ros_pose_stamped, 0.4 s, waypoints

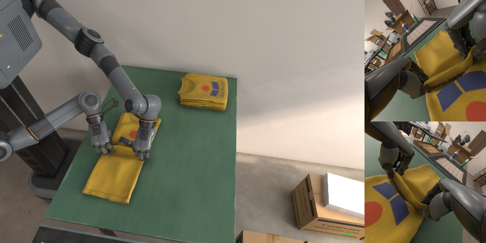R 447 -158 21, 13 3 -99, 29 -96 1, 3, tips 17 33 124, 24 51 125, 6 53 125, -13 49 122. L 582 -165 21, -1 -2 -100, 5 100 -2, 2, tips 16 -35 124, 24 -53 125, 6 -53 125, -13 -47 121. Base. Camera 799 -641 858, -7 62 -78, 99 14 2
right_pose: {position: {x: 0.4471, y: -0.1580, z: 0.0214}, orientation: {x: -0.987, y: -0.146, z: -0.067, w: 0.003}}
right_gripper: {position: 0.0032}
right_thumb: {thumb_x: 0.0171, thumb_y: 0.0326, thumb_z: 0.1240}
right_index: {index_x: 0.0238, index_y: 0.0511, index_z: 0.1251}
right_middle: {middle_x: 0.0056, middle_y: 0.0534, middle_z: 0.1252}
right_ring: {ring_x: -0.0127, ring_y: 0.0487, ring_z: 0.1215}
left_pose: {position: {x: 0.5819, y: -0.1647, z: 0.0207}, orientation: {x: -0.024, y: -1.000, z: 0.008, w: 0.005}}
left_gripper: {position: 0.0022}
left_thumb: {thumb_x: 0.0160, thumb_y: -0.0346, thumb_z: 0.1241}
left_index: {index_x: 0.0240, index_y: -0.0533, index_z: 0.1255}
left_middle: {middle_x: 0.0056, middle_y: -0.0534, middle_z: 0.1254}
left_ring: {ring_x: -0.0126, ring_y: -0.0474, ring_z: 0.1213}
base: {forward: 0.0000, left: 0.0000, turn_left: 0.000}

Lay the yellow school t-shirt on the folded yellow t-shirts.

right_pose: {position: {x: 0.4491, y: -0.1577, z: 0.0194}, orientation: {x: -0.987, y: -0.146, z: -0.063, w: 0.006}}
right_gripper: {position: 0.0000}
right_thumb: {thumb_x: 0.0230, thumb_y: 0.0764, thumb_z: 0.1002}
right_index: {index_x: 0.0217, index_y: 0.0246, index_z: 0.1115}
right_middle: {middle_x: 0.0056, middle_y: 0.0391, middle_z: 0.1179}
right_ring: {ring_x: -0.0122, ring_y: 0.0480, ring_z: 0.1208}
left_pose: {position: {x: 0.5830, y: -0.1640, z: 0.0200}, orientation: {x: -0.017, y: -1.000, z: 0.008, w: 0.004}}
left_gripper: {position: 0.0000}
left_thumb: {thumb_x: 0.0232, thumb_y: -0.0788, thumb_z: 0.0995}
left_index: {index_x: 0.0220, index_y: -0.0269, index_z: 0.1115}
left_middle: {middle_x: 0.0056, middle_y: -0.0392, middle_z: 0.1177}
left_ring: {ring_x: -0.0131, ring_y: -0.0481, ring_z: 0.1211}
